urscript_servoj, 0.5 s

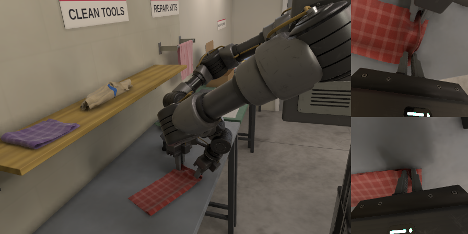R joints 67 10 -107 69 -59 -13 -12, 518 -104 16, 2 5 -100, -35 -94 -6, 11. L joints 58 -7 -113 83 -53 -58 -30, 425 -71 17, 49 -13 -86, -33 -94 -5, 10. Torso joints 941. Base. Camera 128 759 637, 38 -84 -38, -92 -38 -8
servoj([1.1751, 0.1814, -1.8716, 1.1978, -1.0285, -0.2200, -0.2072]) # right
rq_move(230) # right
servoj([1.0093, -0.1202, -1.9784, 1.4409, -0.9303, -1.0096, -0.5168]) # left
rq_move(232) # left
set_torso([0.941])
set_base([0.000, 0.000, 0.0000])

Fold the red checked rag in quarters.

servoj([1.1743, 0.2249, -1.8637, 1.2533, -1.0124, -0.2376, -0.2033]) # right
rq_move(167) # right
servoj([1.0088, -0.1185, -1.9889, 1.4365, -0.9126, -1.0058, -0.5253]) # left
rq_move(241) # left
